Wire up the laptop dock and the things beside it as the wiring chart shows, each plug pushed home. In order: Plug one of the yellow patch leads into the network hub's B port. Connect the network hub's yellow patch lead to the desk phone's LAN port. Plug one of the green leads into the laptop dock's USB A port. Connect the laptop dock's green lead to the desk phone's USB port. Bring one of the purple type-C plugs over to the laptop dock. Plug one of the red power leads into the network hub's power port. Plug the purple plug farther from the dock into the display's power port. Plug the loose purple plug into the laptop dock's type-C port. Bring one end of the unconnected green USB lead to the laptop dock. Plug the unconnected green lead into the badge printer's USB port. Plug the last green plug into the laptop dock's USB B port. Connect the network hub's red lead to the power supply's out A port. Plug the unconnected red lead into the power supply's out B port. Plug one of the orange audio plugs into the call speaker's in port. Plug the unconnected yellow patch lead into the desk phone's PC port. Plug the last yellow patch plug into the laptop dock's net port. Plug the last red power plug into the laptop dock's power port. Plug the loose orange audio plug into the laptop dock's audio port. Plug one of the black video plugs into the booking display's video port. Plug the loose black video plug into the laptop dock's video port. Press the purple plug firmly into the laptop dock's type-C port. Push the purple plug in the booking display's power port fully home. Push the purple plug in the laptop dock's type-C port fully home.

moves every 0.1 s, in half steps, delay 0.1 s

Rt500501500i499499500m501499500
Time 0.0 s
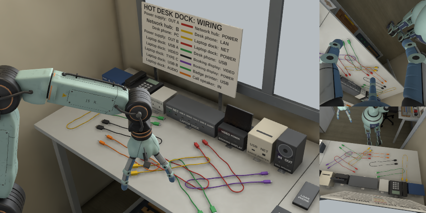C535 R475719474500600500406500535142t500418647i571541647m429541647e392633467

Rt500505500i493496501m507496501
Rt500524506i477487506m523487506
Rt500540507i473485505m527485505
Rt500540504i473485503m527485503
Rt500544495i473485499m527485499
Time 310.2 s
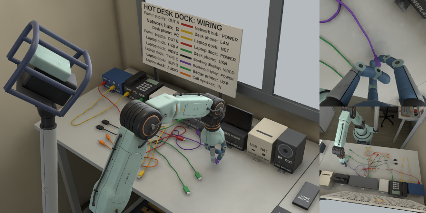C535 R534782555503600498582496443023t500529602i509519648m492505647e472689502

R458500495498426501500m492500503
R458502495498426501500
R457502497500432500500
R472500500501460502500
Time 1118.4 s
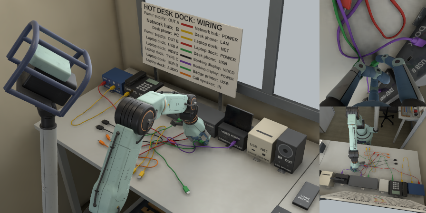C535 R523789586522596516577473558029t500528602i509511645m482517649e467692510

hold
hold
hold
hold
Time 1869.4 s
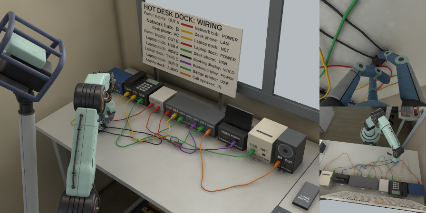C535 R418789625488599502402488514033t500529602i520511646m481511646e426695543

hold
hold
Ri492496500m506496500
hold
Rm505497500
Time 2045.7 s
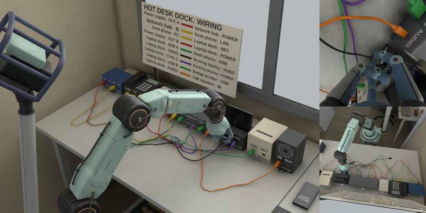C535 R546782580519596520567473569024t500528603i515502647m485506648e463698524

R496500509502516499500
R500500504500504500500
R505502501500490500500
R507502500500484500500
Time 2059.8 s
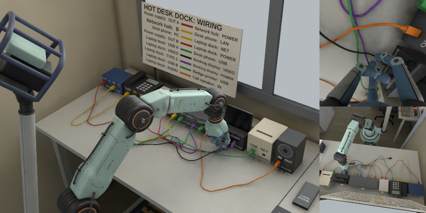C535 R542785575509599506581489558021t500528603i512507646m488507647e465701526

R500512500500502500500
R500508500
hold
hold
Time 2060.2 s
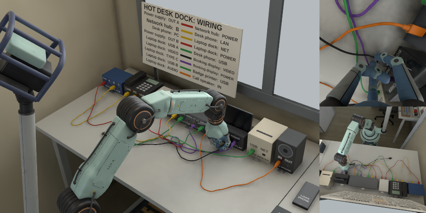C535 R542787575508599506582490556021t500528603i512507646m488507647e466702527

hold
Rt500500499
R500502500
R500504500
R500508500
R500508500
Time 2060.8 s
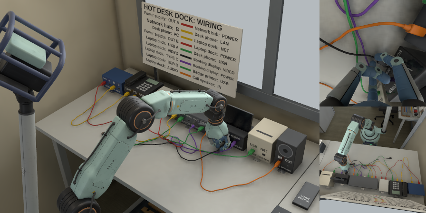C535 R542787574509599506582490556021t500528602i512507646m488507647e466702527

R500508500
R500508500
R500506500
R500500500
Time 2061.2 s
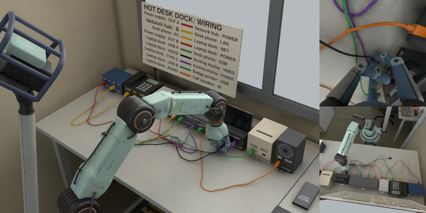C535 R542789574509599506582490556020t500528602i512507646m489507647e466702527

Rm499500500
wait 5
R500498500
hold
hold
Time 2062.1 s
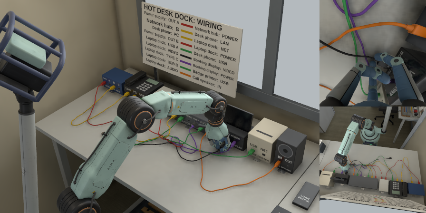C535 R542789574509599506582490556021t500528602i512507646m488507646e466702527

hold
hold
Ri494496499m505497500
hold
hold
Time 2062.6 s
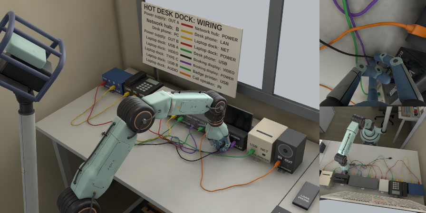C535 R542789574509599506582490556017t500528602i509505646m490506647e466702527

hold
hold
hold
hold
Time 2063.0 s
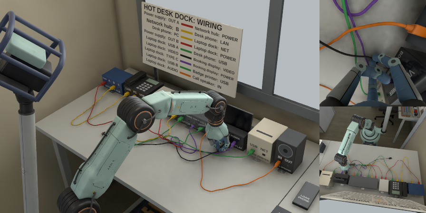C535 R542789574509599506582490556015t500528602i507504646m492504647e466702527

hold
hold
R497500499500496500500
R496500500500492500500
R493500500500488500500
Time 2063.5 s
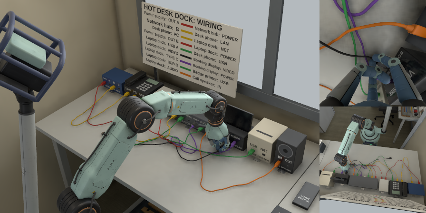C535 R542789574508599506581490557014t500528602i507504646m491504647e466702527

R491500501500486500500
R491500501502486499500
R492500502500486500500
R492500502500484500500
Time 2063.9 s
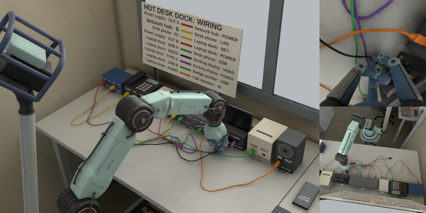C535 R540789575508599507575489565014t500528602i507504646m491504647e465701526

R492500502500484500500
R492500502500484500500
R494500501500484500500
R494500501500484500500
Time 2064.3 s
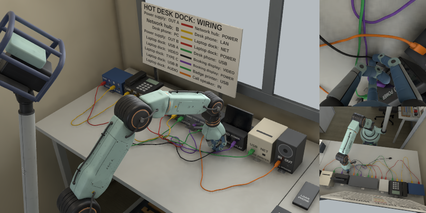C535 R539789575507599508567489573014t500528602i507504646m491504647e464700526

R495500503500486500500
R495500503500488500500
R497500502500490500500
hold
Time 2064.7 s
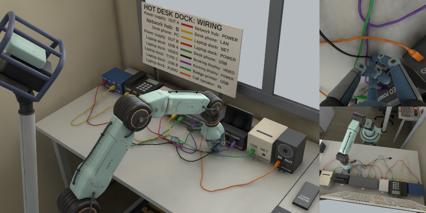C535 R537789576507599509559489580014t500528602i507504646m491504647e464700526

hold
hold
hold
Ri509506501m490506500
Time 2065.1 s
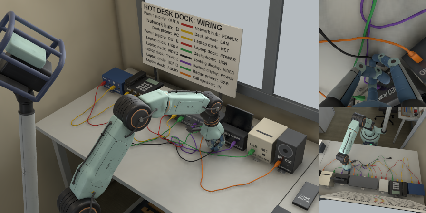C535 R537789576506599509557489582014t500528602i507504646m491504647e463700526

Ri512508500m489507499
Rm490506500
hold
hold
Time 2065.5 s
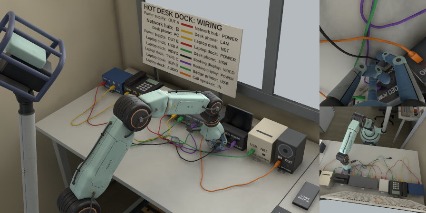C535 R537789576506599509557489582029t500528602i517510646m482510646e464700526

hold
hold
hold
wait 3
R500492500
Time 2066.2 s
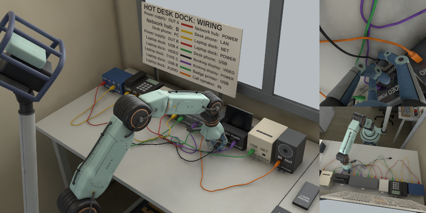C535 R537789576506599509557489582032t500528602i519511646m480511647e464700526

R499484498
R500480500
R501480502500502500500
R500484504500510500500
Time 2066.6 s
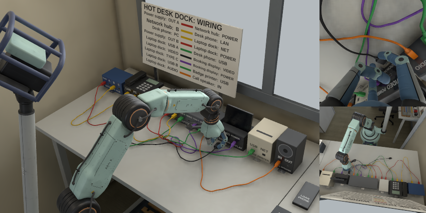C535 R537785576506599509557489581032t500528602i519511646m480511647e463699525

R501488509502518499500
R500494512503522498500
R500498512503522498500
R500500512502520499500
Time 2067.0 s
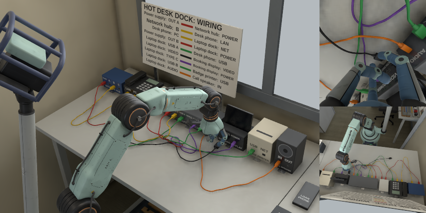C535 R537783578509599509568487573033t500528602i519511646m480511647e462698526

R502500511502516499500
R501500506502510499500
hold
hold
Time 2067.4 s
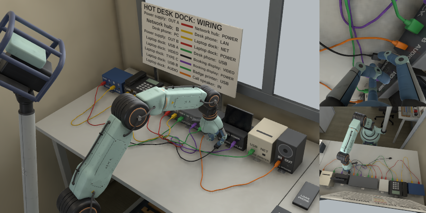C535 R538783580510599510575486565032t500528602i519511646m480511647e462699526

R502502499498494501500
R503502498498486501500
R506504499498482501500
R508504498498480501500
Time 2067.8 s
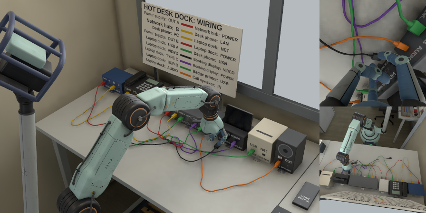C535 R538783579509599509570487570033t500528602i519511646m480511647e462699526

R508506498498480501500
R506508499498482501500
R504510500500488500500
R502512499500492500500
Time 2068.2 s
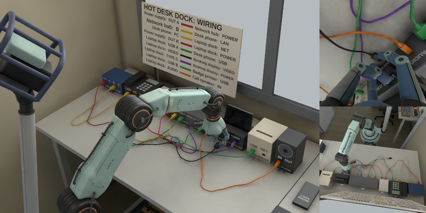C535 R539785579507599509560488579032t500528602i519511646m480511647e464701527

R499512498
R500512500500500500500
hold
hold
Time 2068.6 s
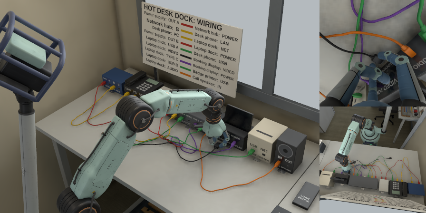C535 R540787579507599510558488581033t500528602i519511646m480511647e465702527

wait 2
R500502500
R500506500500502500500
R500508500
R500510500
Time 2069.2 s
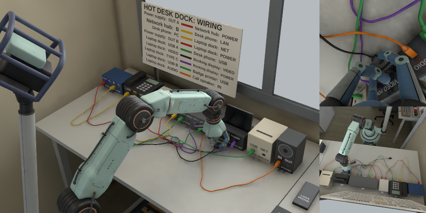C535 R540788579507599510559488580033t500528602i519511646m480511647e465702527

R500510500
R500508500
R500500500m499501500
Ri501500501
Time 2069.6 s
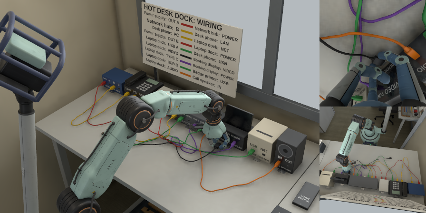C535 R540789579507599510559488580032t500528602i519511646m481511646e465702528

Rm499502501
Rm500501501
hold
Ri502500501m501499500
R498500501m501498499
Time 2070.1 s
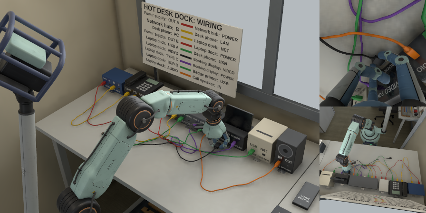C535 R540789579507599510559488580033t500528602i520511647m480512647e465702527

R498498501
R500498500i501500500
Ri500500499m500501500
Ri499500499
hold
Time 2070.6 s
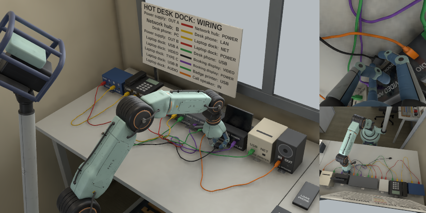C535 R540789579507599510559488580033t500528602i520511647m481511646e465702527

hold
Ri492495500m507496500
hold
Ri493496500m506496500
Ri490496499m510495499
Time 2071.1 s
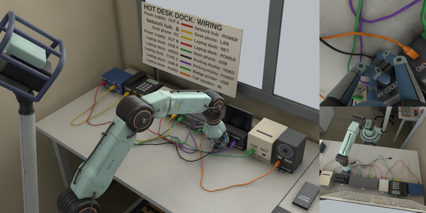C535 R540789579507599510559488580028t500528602i517509647m483509647e465702527

Ri485495496m514494497
Ri481494494m518493495
Ri478494490m521492491
Ri476495488m524493488
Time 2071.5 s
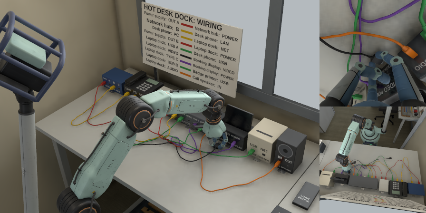C535 R540788579507599510559488580026t500528602i516507649m484507650e465702527

Ri477498489m523497489
hold
hold
R500498500
R498490501502502499500
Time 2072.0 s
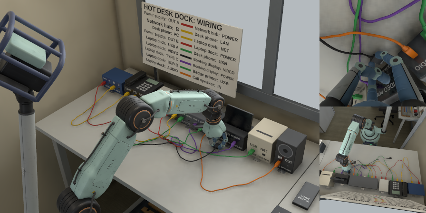C535 R540788579507599510559488580025t500528602i515506649m484506649e465702527

R500484500503504498500
R503480498503504498500
R509482495506506499500
R514484492510508497500
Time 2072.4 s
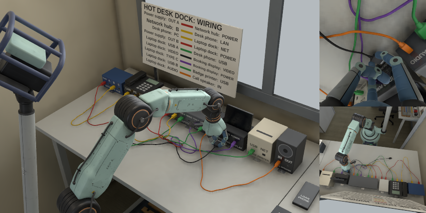C535 R540785579509599512561485578025t500528602i515506649m484506649e464701526

R514488492509508495500
R512492493507506496500
hold
hold
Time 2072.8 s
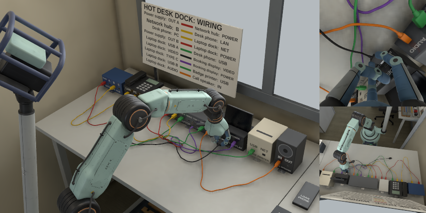C535 R543782577512598517564479574025t500528602i515506649m484506649e463698524

hold
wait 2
R503498501502500499500
R504498502503500498500
R505498504503500498500
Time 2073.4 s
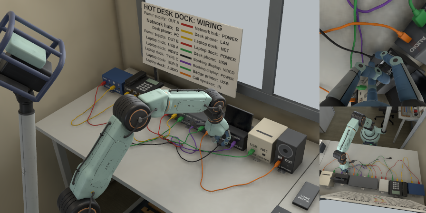C535 R543782577513598518564478574025t500528602i515506649m484506649e463698524

R506496506503500498500
R505498504
R504498502502500499500
R504498502502500499500
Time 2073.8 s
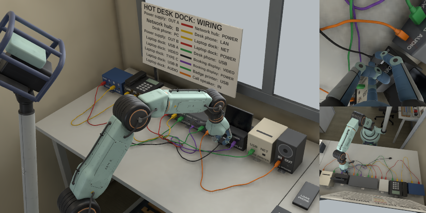C535 R544782578514597520564476573025t500528602i515506649m484506649e463698524

hold
hold
hold
hold
R500502500
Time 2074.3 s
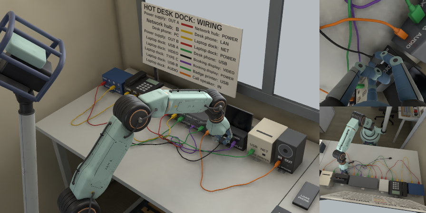C535 R545781579514597520564475573025t500528602i515506649m484506649e463698524

R501502502
R501502502
R501502502
R502500503
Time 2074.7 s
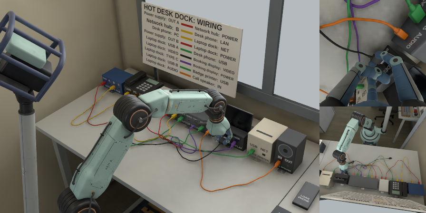C535 R545782579514597520564475573025t500528602i515506649m484506649e464699524

hold
R502500503
hold
R504500502
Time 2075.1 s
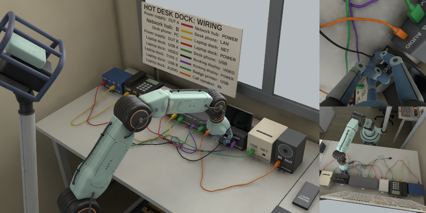C535 R545782579514597520564475573024t500528602i515506649m484505649e464699524

hold
hold
hold
hold
hold
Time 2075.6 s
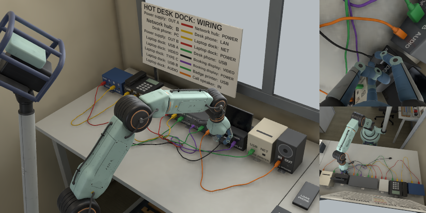C535 R545782579514597520564475573024t500528602i515505649m484505649e464699524

R503502501500496500500
R504502500500490500500
R506500499502488499500
R506500499502490499500
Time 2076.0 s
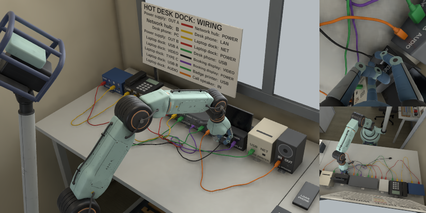C535 R546782579513597521561476575024t500528602i515505649m484505649e465700524

R504500502500498500500
R500502504499508498500
R497502506499512498500
R497500506500512500500
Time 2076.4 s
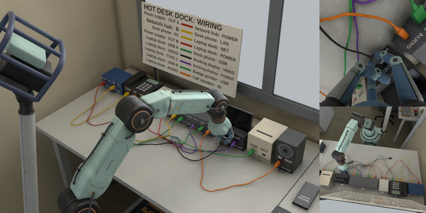C535 R546782579514597521560475576024t500528602i516504648m485505649e465700524

R499500505500512500500
R499500505502512499500
R499500505502512499500
R499500505500510500500
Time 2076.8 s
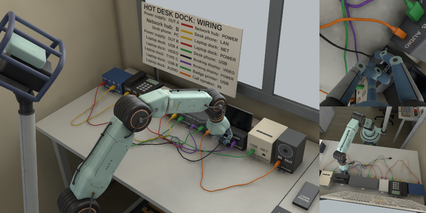C535 R545782580516597520566475570024t500528602i515504648m484504649e464699524

R502500503500502500500
R504500500500492500500
R504502500500488500500
R504502500500488500500
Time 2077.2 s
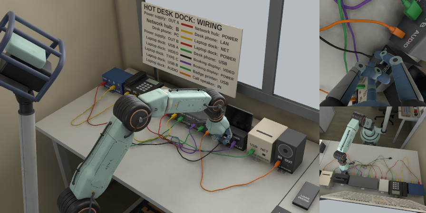C535 R545782580516597520567475570024t500528602i515504648m484504649e464699525

R506500499500488500500
R506500499500488500500
R506500499500490500500
R504500500500490500500
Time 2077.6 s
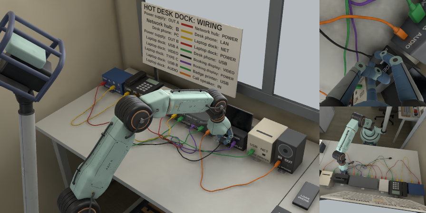C535 R546782580514597521561475575024t500528602i516504648m484504649e465700524

R503500501500498500500
R500502504502506499500
R499502505502510499500
R499500505500512500500
